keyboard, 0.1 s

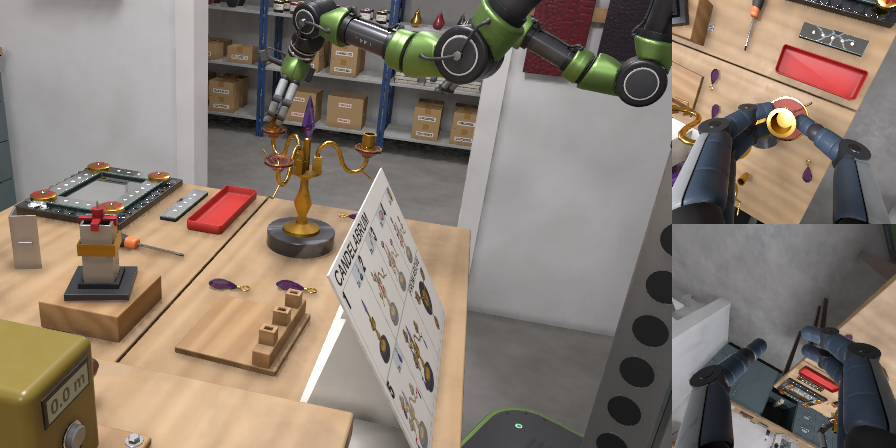R 291 288 1641, -32 91 25, 28 34 -90, 38, tips 0 -28 146, 12 27 146, -12 27 146. L -106 348 1374, -32 92 -23, -8 22 97, 21, tips 0 20 145, 12 -18 146, -12 -17 146. Base. Camera 602, 3 39 92, 100 -9 0

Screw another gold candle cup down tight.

R> x1 L> e11 x15
